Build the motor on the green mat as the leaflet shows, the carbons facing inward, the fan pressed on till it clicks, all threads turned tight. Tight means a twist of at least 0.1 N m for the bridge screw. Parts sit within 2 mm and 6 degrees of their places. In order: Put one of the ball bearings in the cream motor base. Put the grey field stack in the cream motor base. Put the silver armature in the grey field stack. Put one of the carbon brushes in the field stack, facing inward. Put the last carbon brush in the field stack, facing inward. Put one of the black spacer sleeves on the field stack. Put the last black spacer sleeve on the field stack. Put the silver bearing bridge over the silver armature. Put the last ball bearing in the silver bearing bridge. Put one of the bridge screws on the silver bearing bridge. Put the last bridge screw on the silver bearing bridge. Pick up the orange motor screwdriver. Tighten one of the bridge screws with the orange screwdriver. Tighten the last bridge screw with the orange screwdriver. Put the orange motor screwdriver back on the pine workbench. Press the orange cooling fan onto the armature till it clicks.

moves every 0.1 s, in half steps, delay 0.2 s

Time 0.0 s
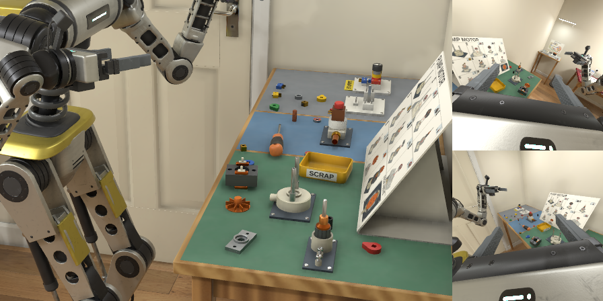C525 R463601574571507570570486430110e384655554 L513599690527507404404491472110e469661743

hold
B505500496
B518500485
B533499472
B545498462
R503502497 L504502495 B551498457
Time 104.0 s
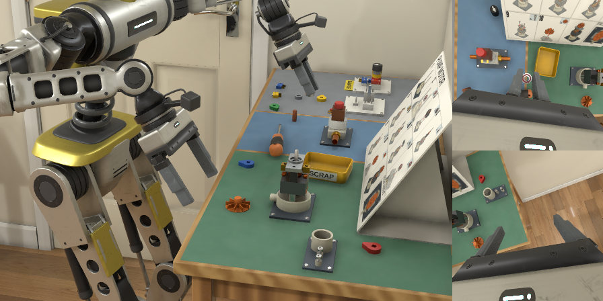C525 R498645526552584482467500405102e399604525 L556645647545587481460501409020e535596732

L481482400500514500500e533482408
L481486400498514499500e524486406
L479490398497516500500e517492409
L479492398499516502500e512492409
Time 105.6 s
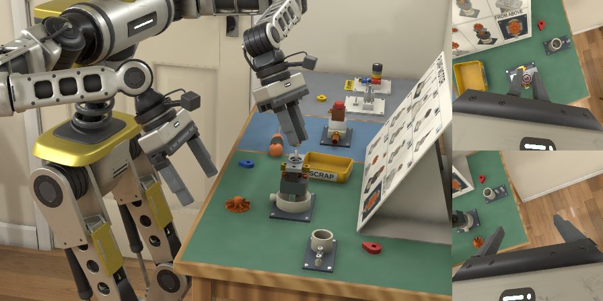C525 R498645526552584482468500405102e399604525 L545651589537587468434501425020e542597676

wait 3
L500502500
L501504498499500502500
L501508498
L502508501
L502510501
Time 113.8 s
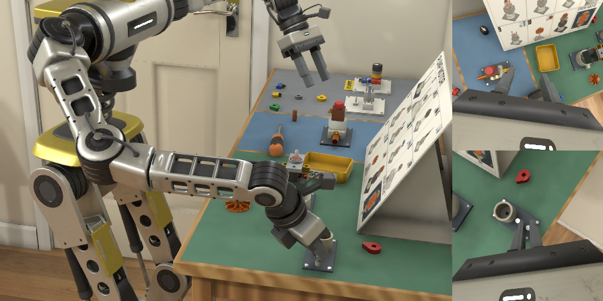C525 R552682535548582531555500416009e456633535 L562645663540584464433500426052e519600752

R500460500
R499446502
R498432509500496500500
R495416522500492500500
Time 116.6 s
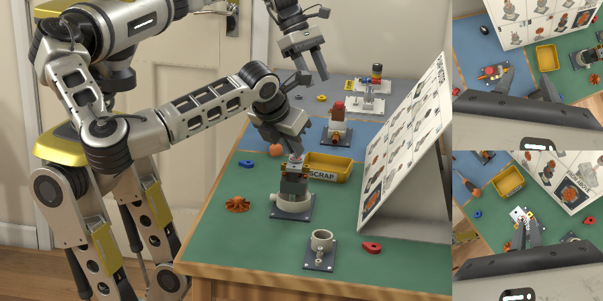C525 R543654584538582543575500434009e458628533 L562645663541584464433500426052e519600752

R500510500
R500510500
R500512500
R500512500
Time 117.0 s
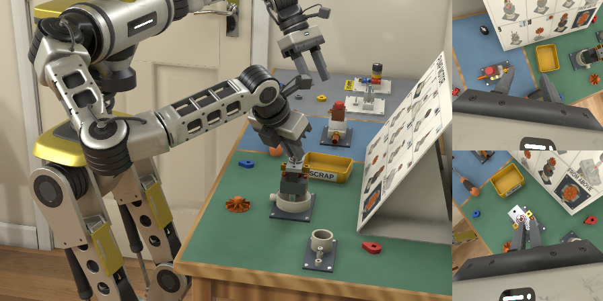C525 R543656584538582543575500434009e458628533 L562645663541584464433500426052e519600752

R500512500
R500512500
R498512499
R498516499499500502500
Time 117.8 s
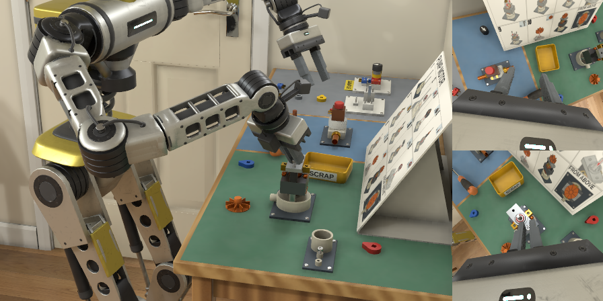C525 R544658584539582543575499434009e457629534 L562645663540584464433500426052e519601752

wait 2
R500496500
R500492500
R500492500
R500494500
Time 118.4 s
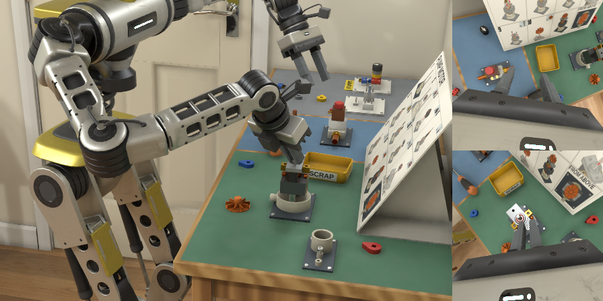C525 R543657584538582543575499434009e458629534 L562644663541584464433500426052e519600752

R500496500
hold
hold
hold
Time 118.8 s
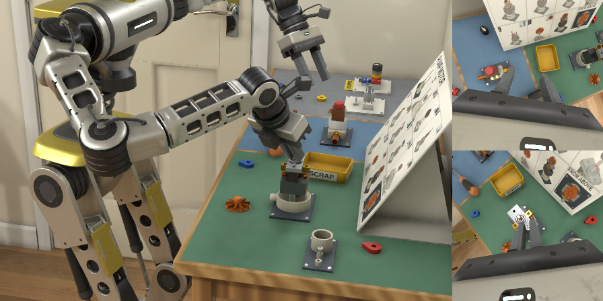C525 R543656584538582543575499434009e458629533 L562644663541584464433500426052e519600752

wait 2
R499502502499500502500
R499506502
R500510503
R500512500
R500510500
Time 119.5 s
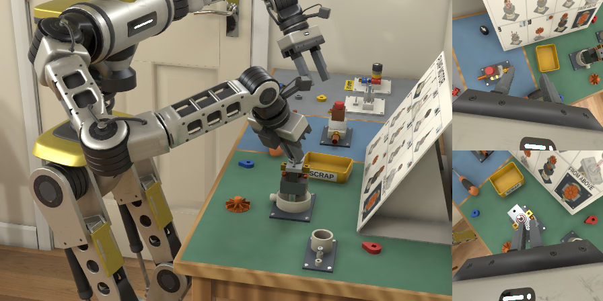C525 R543657585538582542575500434009e458629534 L562645663540584464433500426052e519600752

R500510500
R500510500
R500508500
hold
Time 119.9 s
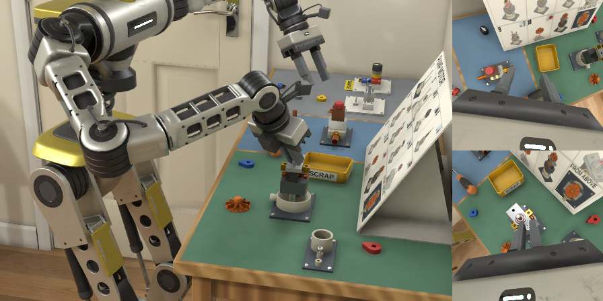C525 R543659585538582543575500434009e458630534 L562645663540584464433500426052e519600752

hold
R501500498500500500510
hold
R501498498
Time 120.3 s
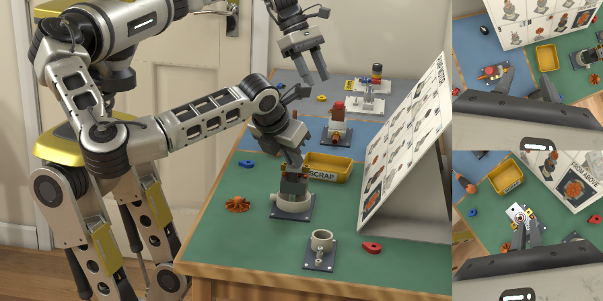C525 R543660585538582543575500434019e457630534 L562645663541584464433500426052e519600752

R500496500
R499494502
R500490500
R500484500
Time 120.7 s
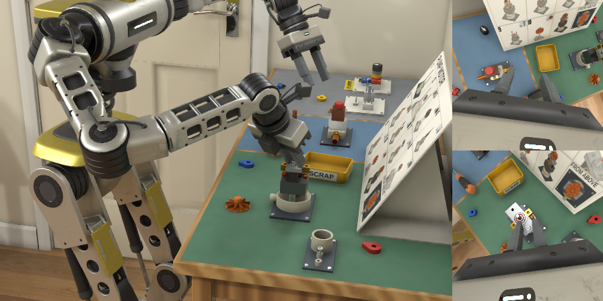C525 R543659585538582543575500434019e458630534 L562645663541584464433500426052e519600752

R500478500500500500521
R500476500
R500476500
R500482500
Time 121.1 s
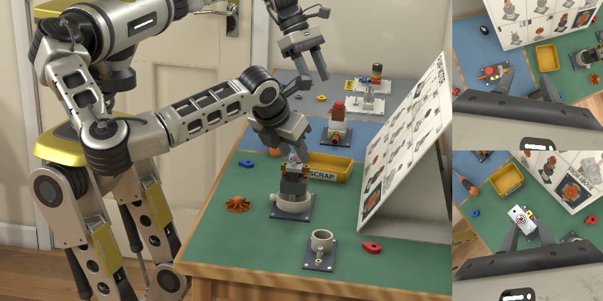C525 R543655584538582543575500434040e458628533 L562645663541584464433500426052e519600752

R500488500
hold
hold
hold
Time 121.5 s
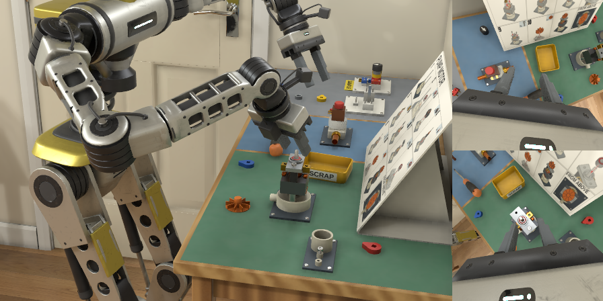C525 R543652584538582543575500434040e459627533 L562645663541584464433500426052e519600752

R503500487497498503500
R505500471495494506497
R510504449490490510500
R515508427486488511500
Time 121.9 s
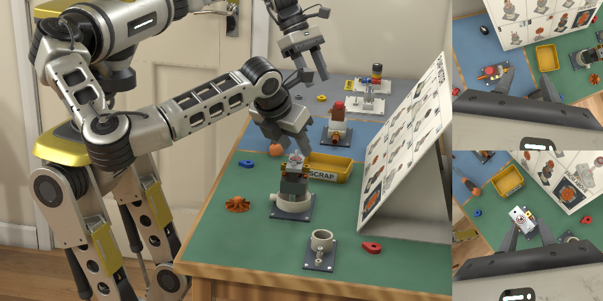C525 R544652581535584542576500436037e460625533 L562644663541584464433500426052e519600752

R518510414483488512500
R520514405483488512496
R521518404483488512500
R521524407483488512500
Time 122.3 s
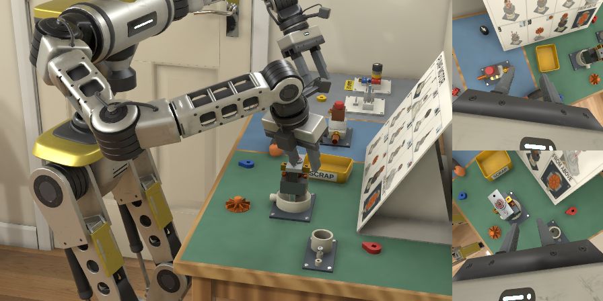C525 R548654563524591534582500443033e465620535 L562644663541584464433500426052e519600752

R518540414481486511500
R515552424482486509500
R512558448484490507500
R507556472488494506500
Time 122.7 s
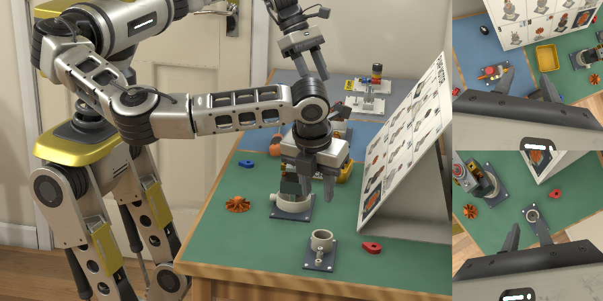C525 R552664543512597524588501453033e473616541 L562645663541584464433500426052e519600752

R502544488493496502500
R501530496
R500518497
R500508500
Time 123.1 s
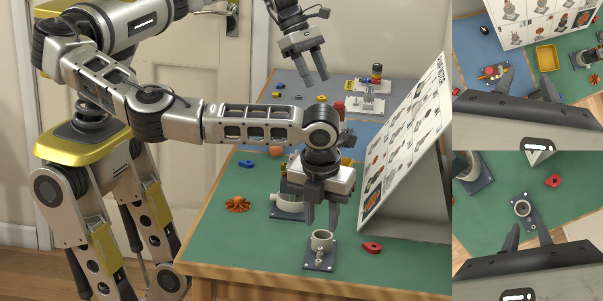C525 R552672540509598520589501455033e477618544 L562644663541584464433500426052e519600752

hold
hold
R502510501497500500487
R503522500
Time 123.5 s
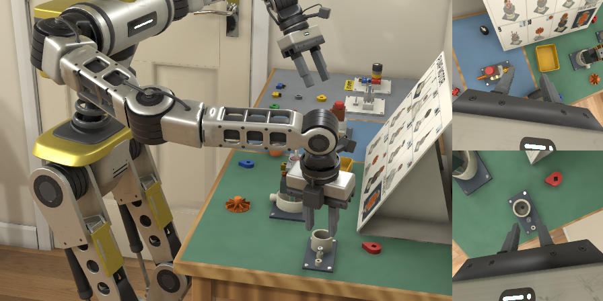C525 R552673540509598519589500455033e476618544 L562645663541584464433500426052e519600752

R503532500
R500538500
R500534500
R500526500
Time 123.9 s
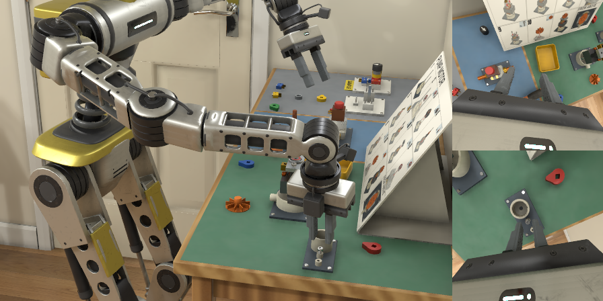C525 R553680540509598518589500455020e477621546 L562645663540584464433500426052e519600752

R500516500
R500508500
hold
hold
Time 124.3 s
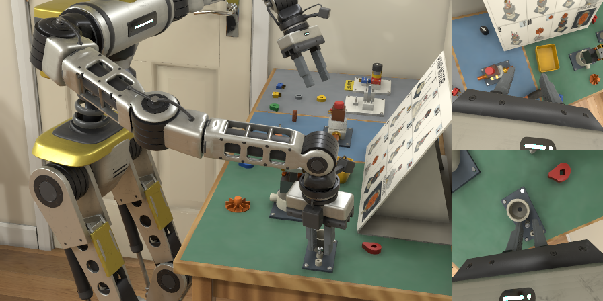C525 R553683540509598518589500455020e478622547 L562645663541584464433500426052e519600752

hold
R500498500500500500479
hold
hold
hold
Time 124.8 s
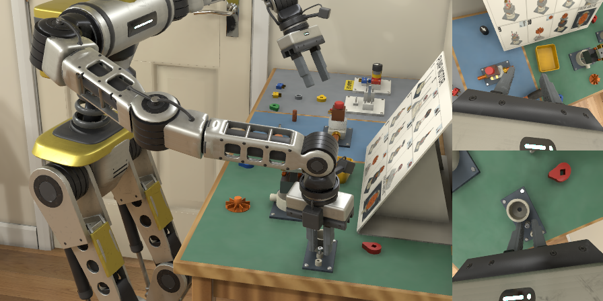C525 R553683540509598518589500455009e478622547 L562645663541584464433500426052e519600752

R500488500
R500464500
R500446500
R500444500
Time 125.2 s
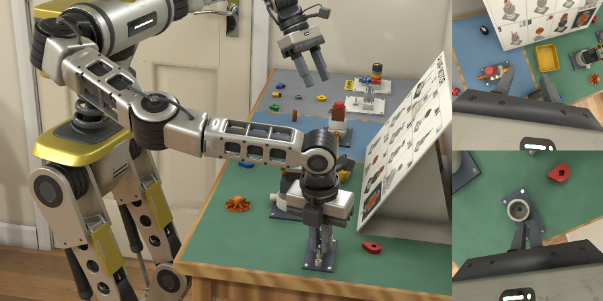C525 R553678540509598518589500455009e477621546 L562645663540584464433500426052e519600752

R500458500
R499480502
hold
hold
